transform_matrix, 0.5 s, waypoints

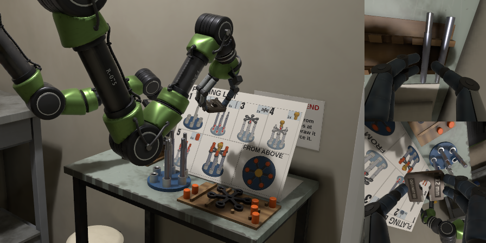R 530 -282 1103, 8 30 -95, -92 38 4, 57, tips 0 -38 145, 12 37 146, -12 37 146. L 682 28 905, 13 1 -99, 99 3 13, 19, tips 0 19 146, 12 -18 147, -12 -17 147. Camera -467 -916 1389, 77 58 -28, 61 -80 3
right matrix: -0.378 -0.922 0.081 0.530 -0.872 0.385 0.304 -0.282 -0.312 0.044 -0.949 1.103; gripper: 0.057; thumb: 0.000 -0.038 0.145; index: 0.012 0.037 0.146; middle: -0.012 0.037 0.146
left matrix: -0.032 0.990 0.134 0.682 0.999 0.032 0.007 0.028 0.002 0.135 -0.991 0.905; gripper: 0.019; thumb: 0.000 0.019 0.146; index: 0.012 -0.018 0.147; middle: -0.012 -0.017 0.147

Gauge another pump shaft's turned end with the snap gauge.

right matrix: -0.378 -0.922 0.081 0.530 -0.871 0.384 0.305 -0.282 -0.312 0.044 -0.949 1.104; gripper: 0.043; thumb: 0.000 -0.006 0.136; index: 0.012 0.010 0.139; middle: -0.012 0.010 0.139
left matrix: -0.032 0.990 0.140 0.687 0.999 0.033 0.001 0.028 -0.004 0.140 -0.990 0.874; gripper: 0.010; thumb: 0.000 0.014 0.146; index: 0.012 -0.012 0.147; middle: -0.012 -0.012 0.147
